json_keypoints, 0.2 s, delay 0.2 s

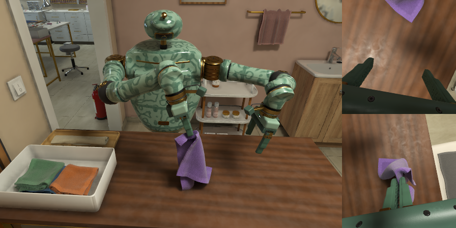R 523 126 241, 10 35 -93, 99 1 11, 4. L 467 371 170, 0 -21 -98, -100 -10 2, 100. Base. Camera 1153 99 686, -86 -5 -51, -6 100 0
{"right": {"points": [510.5, 84.5, 353.0, 510.9, 125.9, 239.7, 535.0, 126.1, 242.4]}, "left": {"points": [467.2, 396.1, 287.5, 407.3, 365.7, 171.3, 526.7, 377.3, 168.7]}, "base": [0.0, 0.0, 0.000]}

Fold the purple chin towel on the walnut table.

{"right": {"points": [513.4, 56.6, 348.8, 515.6, 93.1, 234.0, 537.3, 93.6, 236.7]}, "left": {"points": [467.5, 396.3, 287.7, 407.5, 365.8, 171.6, 526.9, 377.4, 168.9]}, "base": [0.0, -0.1, 0.000]}
